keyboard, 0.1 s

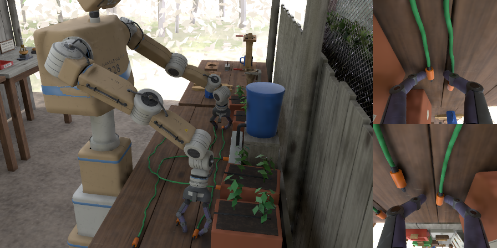R 22 793 903, -11 92 -38, 96 0 -28, 36, tips 0 -26 146, 0 27 146. L 187 793 1710, 6 92 38, -99 0 16, 35, tips 0 25 146, 0 -26 147. Base. Camera 809, 0 41 91, 100 0 0

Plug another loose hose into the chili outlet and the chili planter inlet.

R> f1 s1 x9 index 0 -1 0 L> f1 s1 x8 thumb 0 -1 0 index 0 1 0
